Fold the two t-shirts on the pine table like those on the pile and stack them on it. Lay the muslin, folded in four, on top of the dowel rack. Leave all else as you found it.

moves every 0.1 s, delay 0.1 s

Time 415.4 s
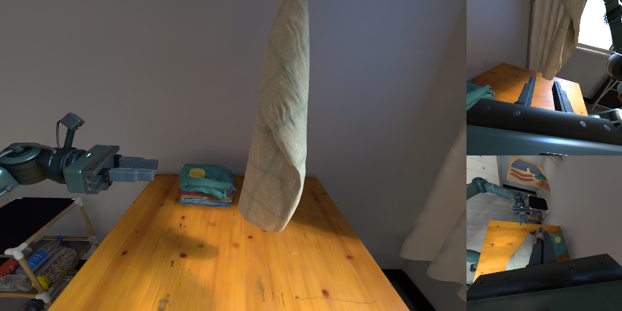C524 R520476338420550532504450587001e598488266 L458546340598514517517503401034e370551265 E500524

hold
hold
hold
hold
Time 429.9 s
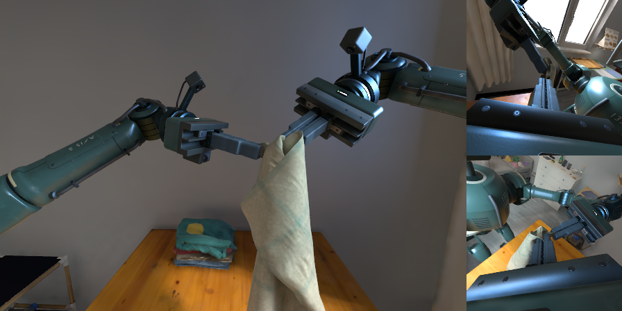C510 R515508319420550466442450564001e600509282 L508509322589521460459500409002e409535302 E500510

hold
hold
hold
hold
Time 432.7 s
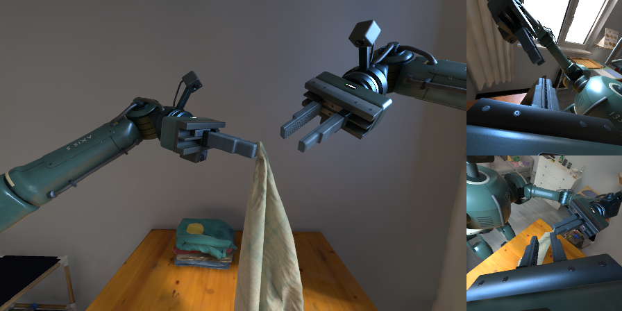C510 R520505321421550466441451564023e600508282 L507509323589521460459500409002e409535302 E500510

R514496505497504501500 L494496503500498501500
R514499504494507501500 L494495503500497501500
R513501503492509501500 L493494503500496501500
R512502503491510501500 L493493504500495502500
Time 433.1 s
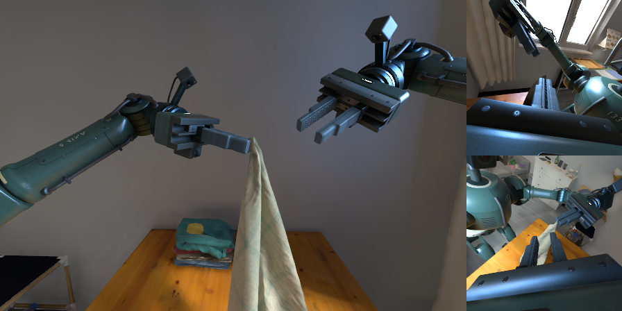C510 R526503323418548468445453570023e602509281 L504507324590521462462500408002e407534301 E500510

R512503503490510501500 L492493504501495502500
R513503503490510502500 L492493504501495502500
R513503503491510502500 L492493504500495502500
R514503502491510501500e513504487 L492493504500495501500
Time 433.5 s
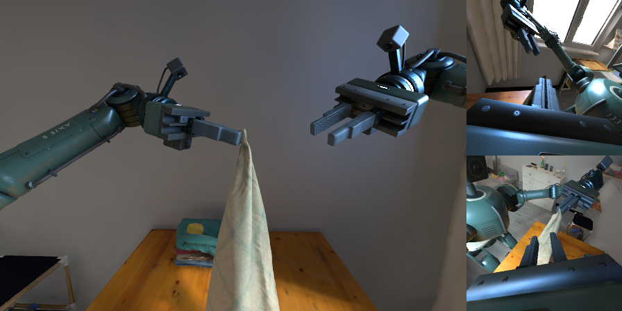C510 R531504325413542474458463583023e608512277 L501504326592524469468500405002e404531299 E500510

R513503502490510501500e512503487 L491493504501495501500
R512503503491510501500 L491493504501495502500
R513503503491510501500 L492492505500495502500
R514503503491510502500 L492493505500496501500
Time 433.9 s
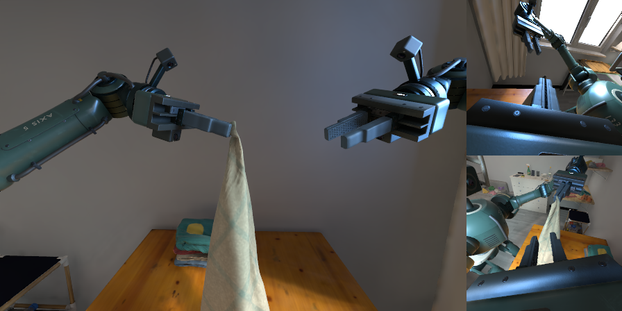C510 R538506326408537483474477594023e615515270 L497501328594527477476500403002e401528296 E500510

R513503503490510502500 L492492504501496501500
R513504503490510501500 L492493504501495502500
R513504502491510501500 L491493504500495502500
R512505502491510501500 L492492504500495502500
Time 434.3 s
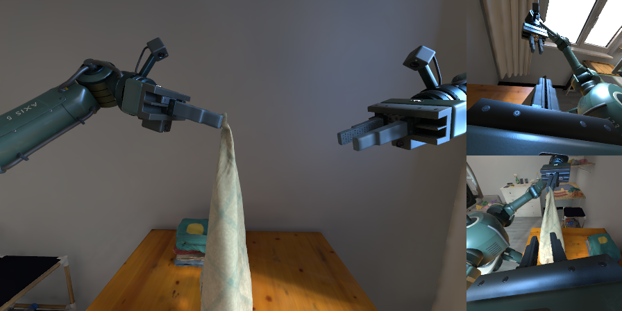C510 R543507327406533491487489599023e618518267 L493498330594529483482500402002e400527294 E500510

R510509504492510502500 L493491505500495502500
R509520505495508504500 L492487506501493502500e498486492
R510531506499507506500e514521486 L491482508501491503500
R509537507500507507500e514524485 L491479507500491504500
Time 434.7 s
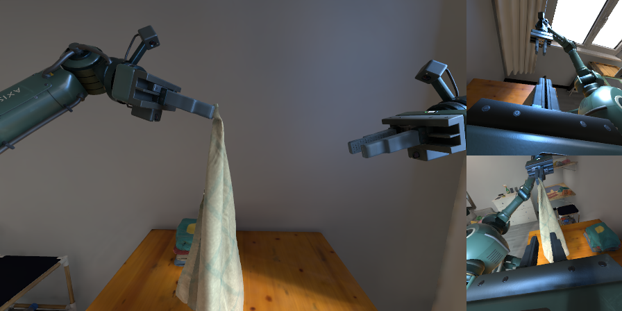C510 R547512329404529501501500600023e623523262 L490494332594532491490500400002e399522292 E500510

R507537507501507507500e512524487 L492481507500492504500
R506538508501507507500 L492481508500491503500
R506537507501507506500 L492481508500491503500
R506537507501507506500 L493480507500491503500
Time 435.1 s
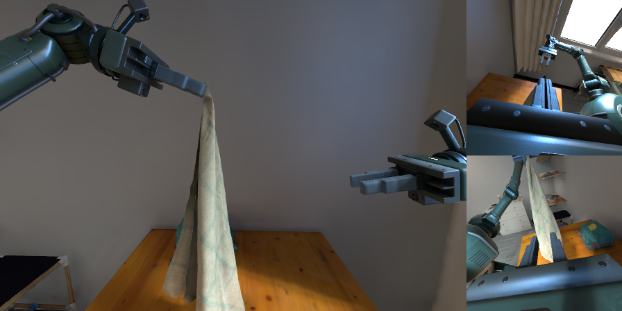C510 R551528332402519512512500599023e628533256 L486485335593537503503500400002e400515288 E500510

R506535507501506506500 L493482507500492503500
R504522504500504504500 L496489504500495502500
R501507501
hold
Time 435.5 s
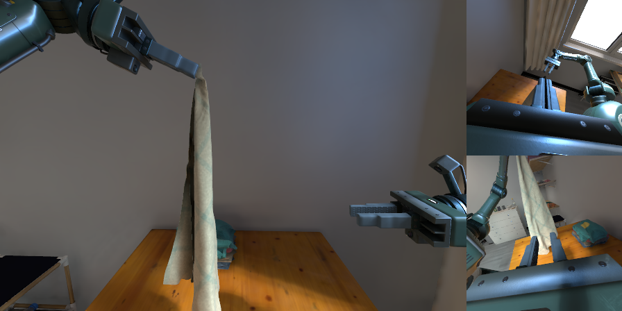C510 R553542334403511520520500598023e631541252 L483478338591540513514500401002e403509286 E500510

hold
L500500500
hold
hold
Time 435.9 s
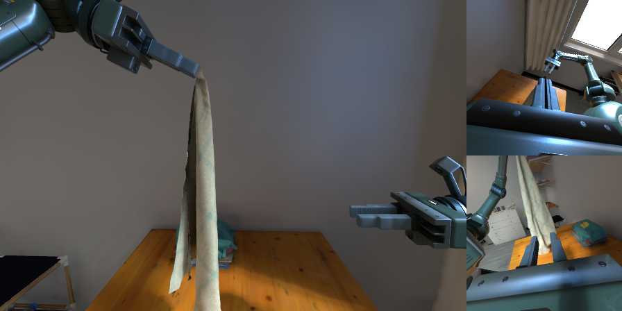C510 R553542334403511520520500598023e631541252 L483478338591540513514500401002e403509286 E500510

R500499500
hold
hold
hold
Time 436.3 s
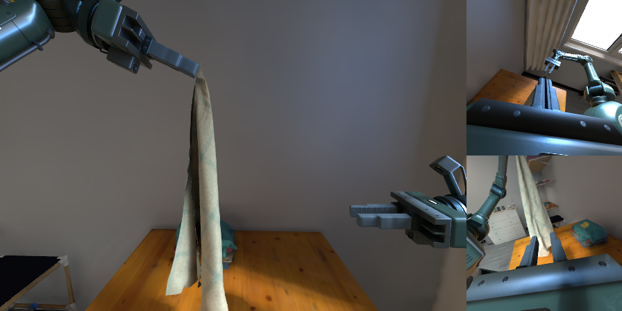C510 R553541334403511520520500598023e631541252 L483478338591540513514500401002e403509286 E500510

hold
hold
hold
hold
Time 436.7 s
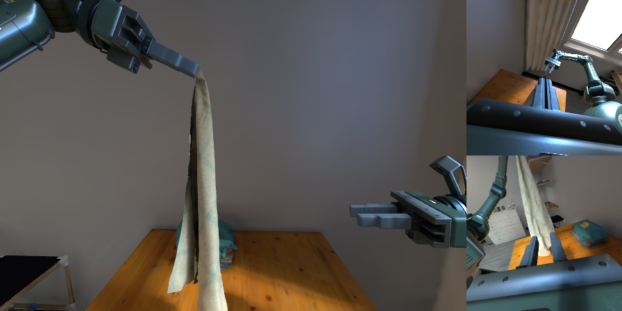C510 R553541334403511520520500598023e631541252 L483478338591540513514500401002e403509286 E500510

hold
hold
hold
hold
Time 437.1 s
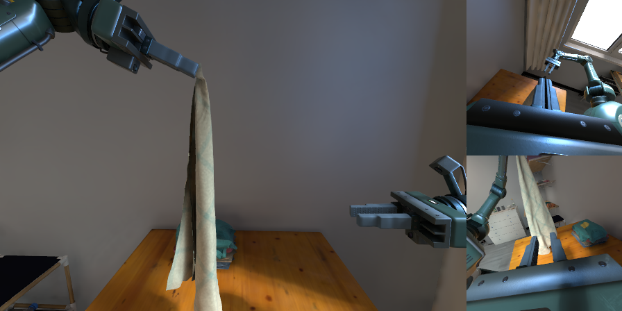C510 R553541334403511520520500598023e631541252 L483478338591540513514500401002e403509286 E500510

hold
hold
hold
hold
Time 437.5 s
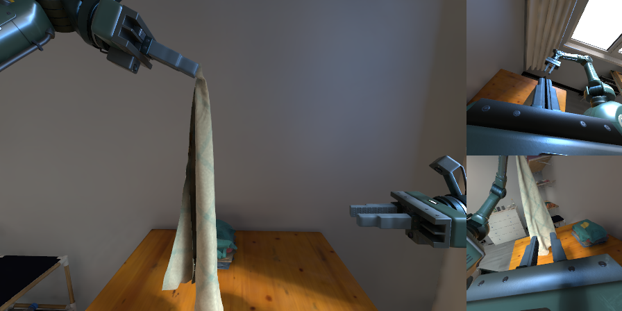C510 R553541334403511520520500598023e631541252 L483478338591540513514500401002e403509286 E500510

hold
hold
hold
hold
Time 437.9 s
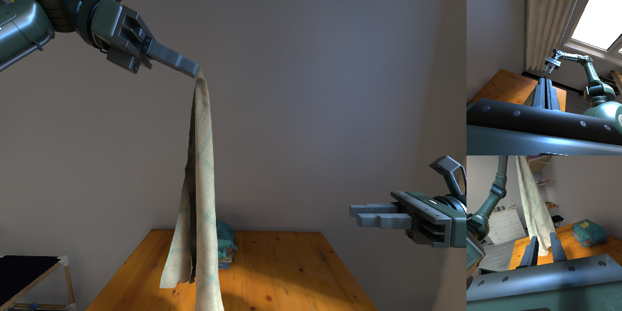C510 R553541334403511520520500598023e631541252 L483478338591540513514500401002e403509286 E500510

hold
hold
hold
hold
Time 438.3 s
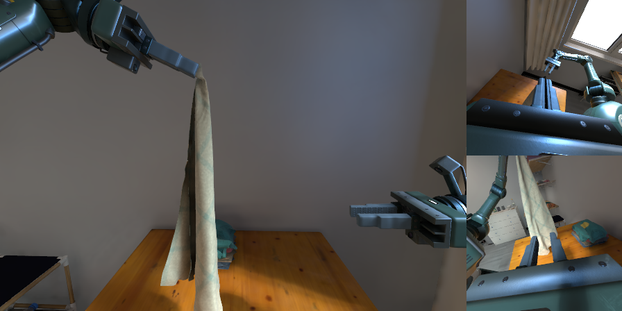C510 R553541334403511520520500598023e631541252 L483478338591540513514500401002e403509286 E500510

hold
R498502500500501500508 L502500502500495500500
R496504500500502500500 L503500505500489500500
R495505499500503500500 L504499506500486500500
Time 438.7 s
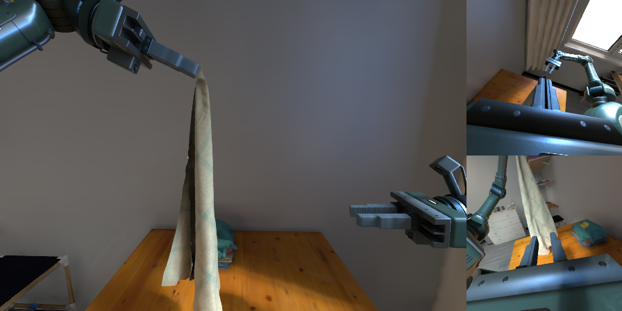C510 R553542334403511521521500598028e631541252 L483478338590540515517500401002e403509286 E500510

R496505500500503499500 L503499505500486500500
R496505500500503499500 L504500505500486501500
R495505500500503500500 L504500506500486500500
R495505499499503500500 L504500506500486500500
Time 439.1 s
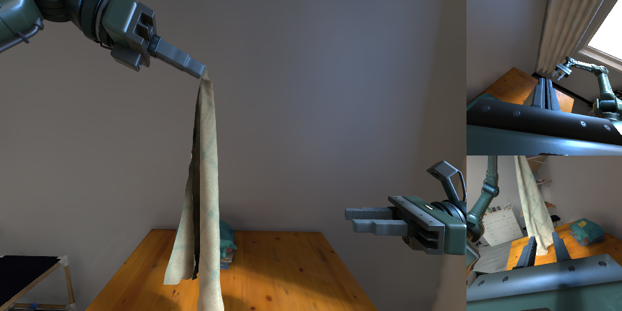C510 R551544334404512525525500597031e631542251 L485478340585541533536500407002e400506281 E500510

R495505500499503499500 L503500506500486500500
R496505500500502499500 L504499505499486500500
R496505500500503500500 L504499505499486500500e503486487
R495505499500503500500 L504500505500486501500
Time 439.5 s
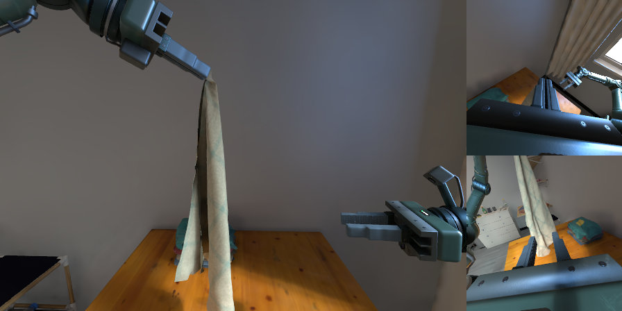C510 R548546334405512529529500596031e632543249 L487477343575541551557499418002e400501276 E500510

R495505499500503499500 L504500505500486501500
R495505500500503499500 L504500506500487500500
R496505500500503500500 L504500506500487500500
R496505499499502500500 L503500505500486500500
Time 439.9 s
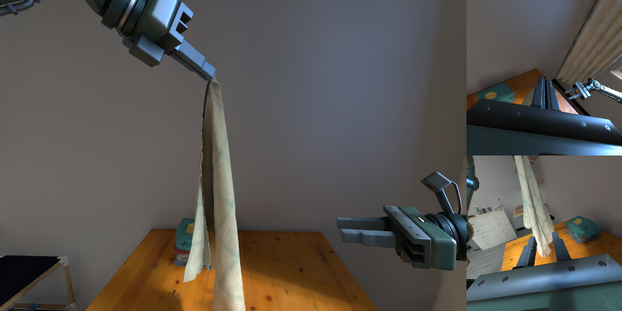C510 R546548334407513533534500594031e632544249 L488477345565542564571499429002e402496272 E500510

R495505499499503499500 L504499505500486500500
R495505500500503499500 L504499505500486500500
R496504500500503500500 L504500506500486501500
R496505500500503500500 L504500506500486501500
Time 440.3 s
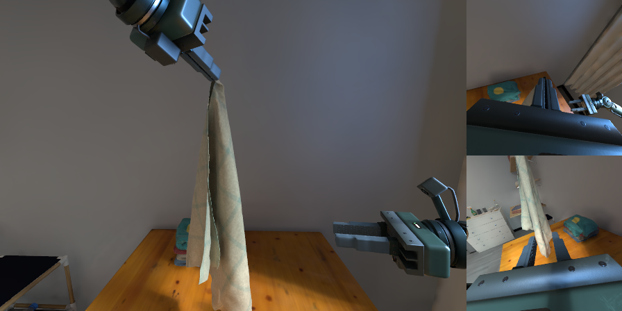C510 R544550334408514537538500593031e632544248 L490477347548542577585499447002e409489268 E500510

R495505500500503499500 L504500505500486500500
R495505500 L503500505500486500500
R495505499500502500500 L503500505500487500500
R495505499500503500500 L504499505499487500500
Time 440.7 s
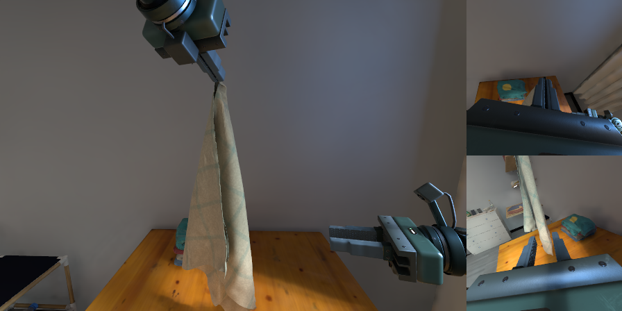C510 R542552333410515540541500591031e632545248 L491477350534542584593499463002e416485266 E500510

R495504499500503499500 L504500506499486500500e523493501
R495504500499503499500 L504499506500486501500e523494502
R496505500499503500500 L504500506500486501500
R496505500500503500500 L504500505500487500500
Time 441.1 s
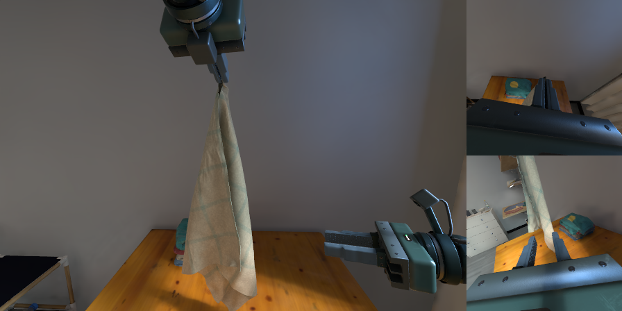C510 R540554333412516544545500589031e632545248 L493477352516543589598499483002e425482265 E500510

R496505500500503499500 L504500505500487500500
R495505499500503499500 L503500505500486500500
R495505499500503500500 L503500505500486500500
R495505500500503500500 L504500505500487501500
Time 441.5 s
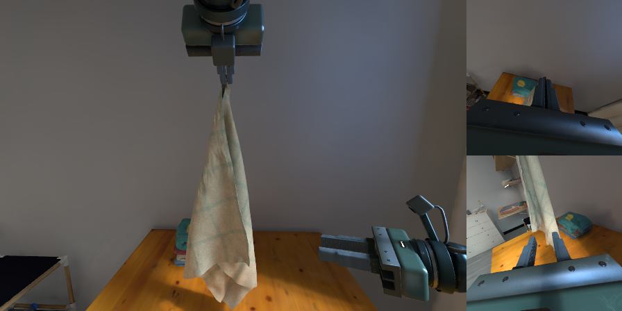C510 R538557333414516548549500587031e632545248 L494477354498543590600499503002e437480265 E500510

R495505500500502499500 L504500506499486501500
R495505500500502499500 L504500506499486500500
R496505500499503500500 L504500506500487500500
R495505500499503500500 L503500506500486501500
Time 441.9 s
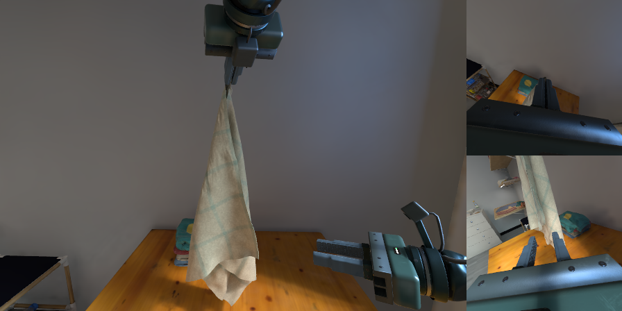C510 R536559333416517552553500585031e632544249 L496477357477544587597500525002e455483268 E500510

R496505500500503499500 L503500505500487501500
R497503500 L503501503500492500500
hold
hold
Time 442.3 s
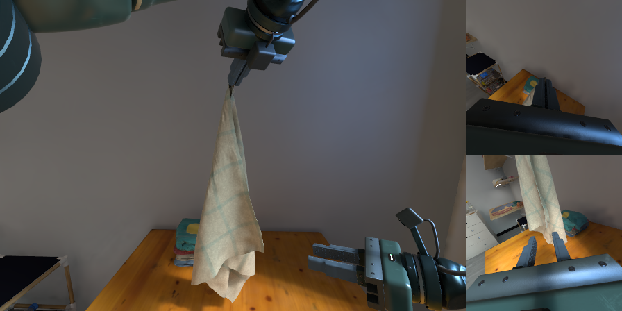C510 R534561333418518555555500583031e631543249 L497477358465544583592500539002e465487271 E500510

hold
R501500500
hold
hold
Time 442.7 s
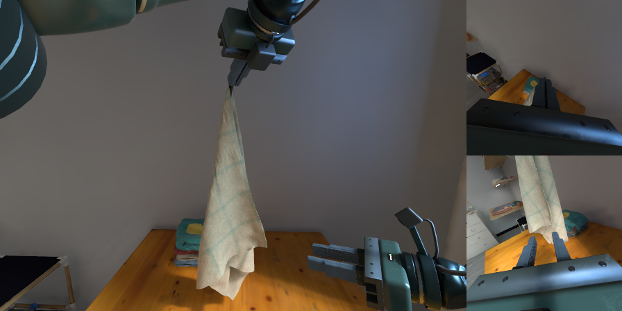C510 R534561333418518555555500583031e632543249 L497477358465544583592500539002e465487271 E500510

hold
hold
hold
hold
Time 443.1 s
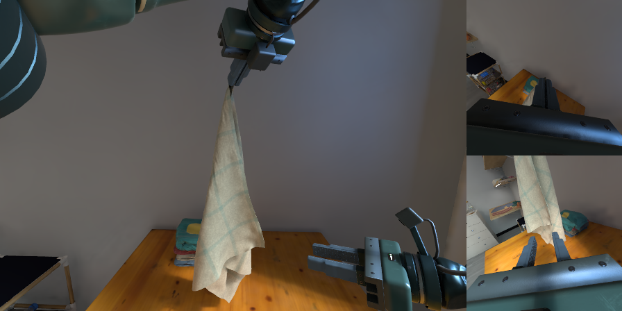C510 R534561333418518555555500583031e632543249 L497477358465544583592500539002e465487271 E500510

hold
hold
hold
hold
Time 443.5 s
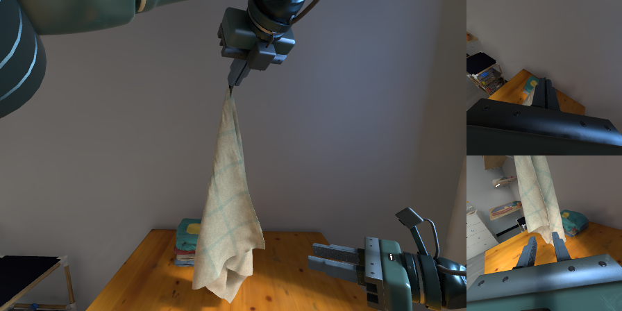C510 R534561333418518555555500583031e632543249 L497477358465544583592500539002e465487271 E500510

hold
hold
hold
hold
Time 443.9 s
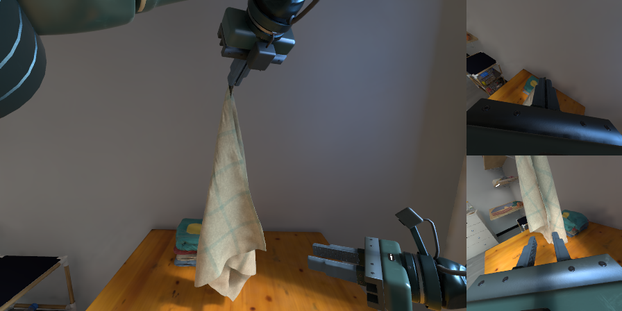C510 R534561333418518555555500583031e632543249 L497477358465544583592500539002e465487271 E500510

hold
hold
hold
hold
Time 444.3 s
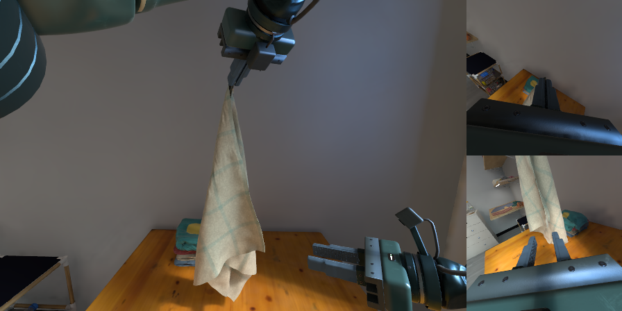C510 R534561333418518555555500583031e632543249 L497477358465544583592500539002e465487271 E500510

hold
hold
hold
hold
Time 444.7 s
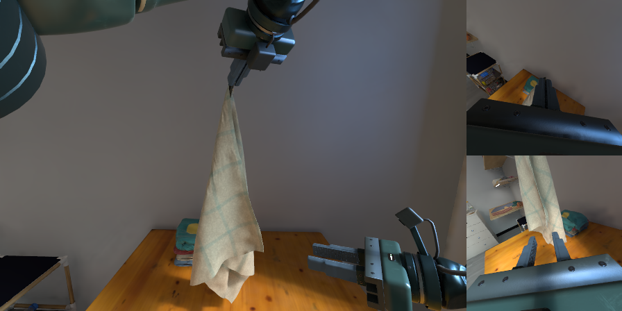C510 R534561333418518555555500583031e632543249 L497477358465544583592500539002e465487271 E500510

hold
hold
hold
hold
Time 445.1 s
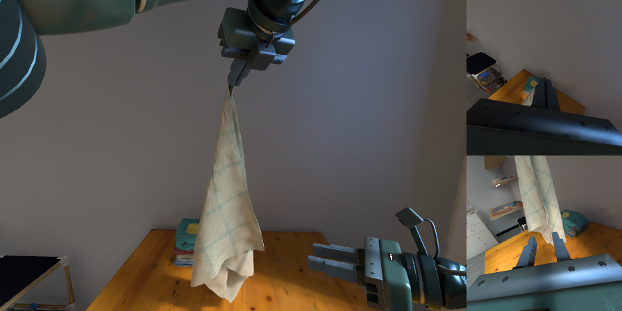C510 R534561333418518555555500583031e632543249 L497477358465544583592500539002e465487271 E500510

hold
hold
hold
hold
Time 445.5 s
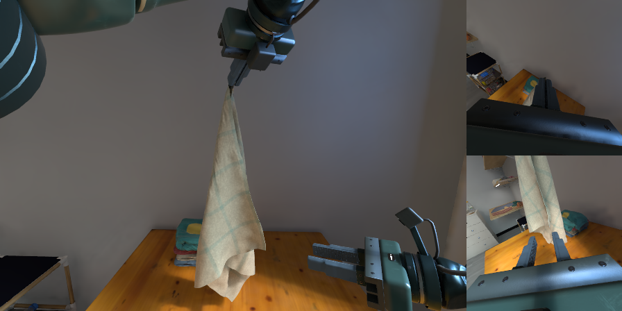C510 R534561333418518555555500583031e632543249 L497477358465544583592500539002e465487271 E500510

hold
R493503508500497501494
R486505516501494503500
R482507521501493504500 L500500501
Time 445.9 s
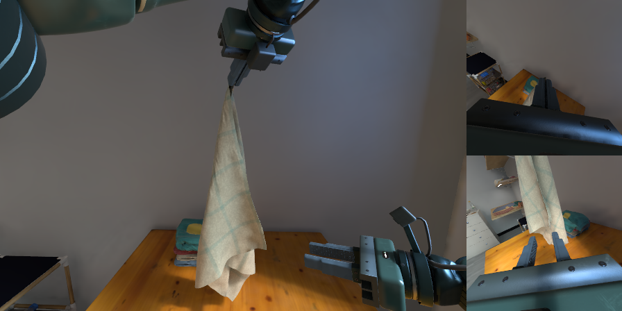C510 R532561335416517552553500585026e631543252 L497477358465544583592500539002e465487271 E500510

R483507521502493503500
R483506520502494503500
R482506519502494503500
R483505515
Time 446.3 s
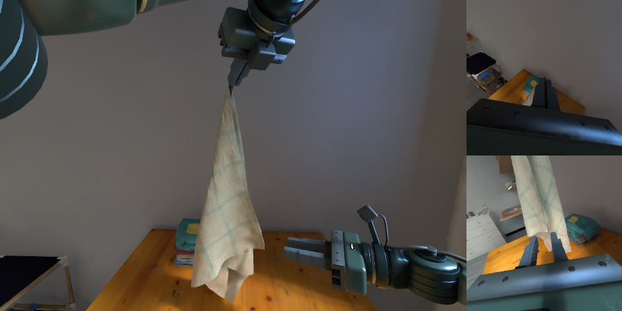C510 R525564344411511544544500590025e627549265 L497477358465544583592500539002e465487271 E500510

R484504510
R484502508500500500500
R484503507
R484503508
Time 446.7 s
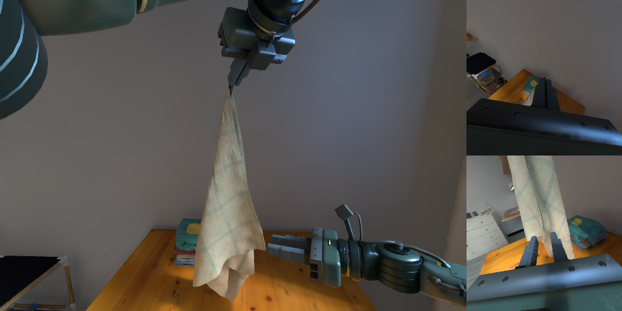C510 R517566349410510541542500591025e622551274 L497477358465544583592500539002e465487271 E500510

R484502507
R489501505
R496501502
hold
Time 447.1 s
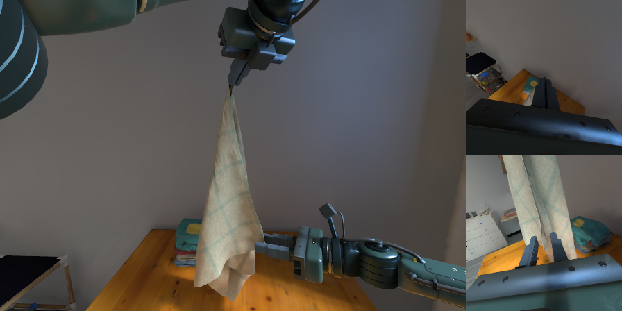C510 R512567351410511542542500591025e619552280 L497477358465544583592500539002e465487271 E500510

hold
hold
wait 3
R500500500500500500494
hold
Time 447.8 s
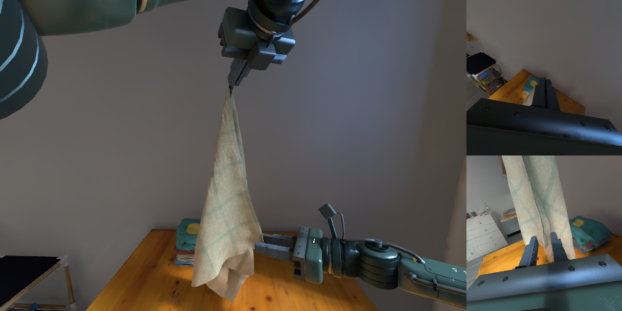C510 R512567351410511542542500591025e619552280 L497477358465544583592500539002e465487271 E500510

R500500500500500500494
R500500500500500500494
R500500500500500500494
R500500500500500500495
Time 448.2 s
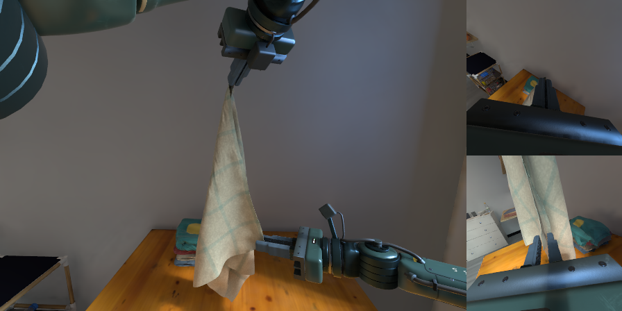C510 R512567351410511542542500591010e619552280 L497477358465544583592500539002e465487271 E500510

R500500500500500500497
R500500500500500500497
hold
R500500500500500500497
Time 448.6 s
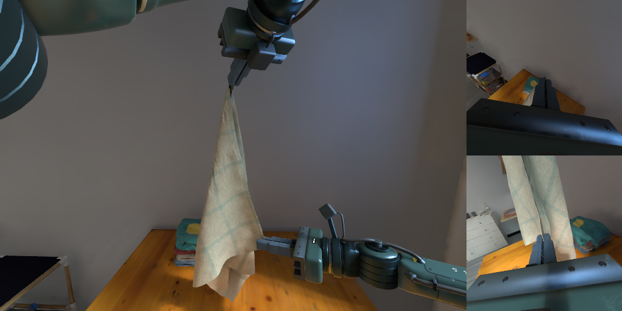C510 R512567351410511542542500591001e619552280 L497477358465544583592500539002e465487271 E500510

hold
hold
R500500500500500500504
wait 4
R505496498499498498500 L493501498499507500500
R509491496498497496500 L486503496498513500500
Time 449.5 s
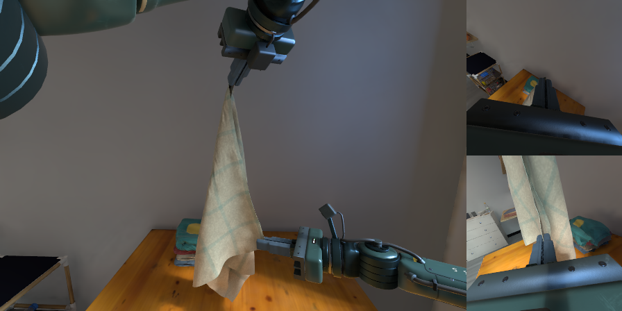C510 R512567351410511541541500591001e618552280 L497477358466544583592500538002e465487271 E500510

R510489494498497494500 L481503493498516499500
R511490494498496494500 L483504494497517500500
R512490495498496494500 L484504494497516500500
R511490495498496495500 L484505495497516500500
